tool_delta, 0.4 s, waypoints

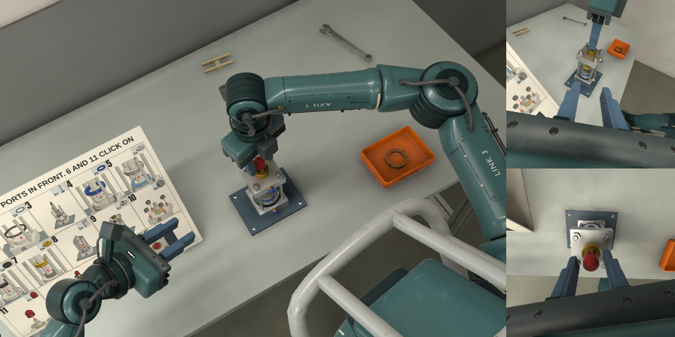R -82 836 465, 0 100 0, 72 0 69, 36. L -214 790 310, 58 47 66, 75 1 -66, 30. Base. Camera 1019, -10 88 47, 99 11 0

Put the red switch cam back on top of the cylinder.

R462526452501501500500 B500500500
